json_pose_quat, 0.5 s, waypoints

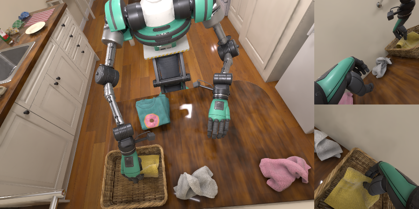R 714 -191 865, 0 -1 -100, 100 -4 0, 5, tips 13 41 122, 20 61 125, 4 62 125, -13 57 122, -28 56 109. L 602 133 923, 46 -18 -87, -82 30 -49, 36, tips 15 -21 124, 21 -72 126, 4 -72 126, -13 -73 122, -28 -75 110. Base. Camera 853 16 1556, -56 -13 -82, 7 98 -20
{"right": {"position": [0.714, -0.191, 0.865], "rotation": [0.004, 0.722, 0.691, -0.001], "gripper": 0.005, "thumb": [0.013, 0.041, 0.122], "index": [0.020, 0.061, 0.125], "middle": [0.004, 0.062, 0.125], "ring": [-0.013, 0.057, 0.122], "little": [-0.028, 0.056, 0.109]}, "left": {"position": [0.602, 0.133, 0.923], "rotation": [0.143, -0.553, 0.793, -0.211], "gripper": 0.036, "thumb": [0.015, -0.021, 0.124], "index": [0.021, -0.072, 0.126], "middle": [0.004, -0.072, 0.126], "ring": [-0.013, -0.073, 0.122], "little": [-0.028, -0.075, 0.110]}, "base": [0.000, 0.000, 0.000]}

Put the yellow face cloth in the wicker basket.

{"right": {"position": [0.737, -0.191, 0.841], "rotation": [0.005, 0.721, 0.693, 0.000], "gripper": 0.000, "thumb": [0.019, 0.071, 0.106], "index": [0.020, 0.041, 0.117], "middle": [0.004, 0.050, 0.120], "ring": [-0.013, 0.056, 0.122]}, "left": {"index": [0.021, -0.071, 0.125], "middle": [0.004, -0.071, 0.126], "ring": [-0.013, -0.072, 0.122]}}
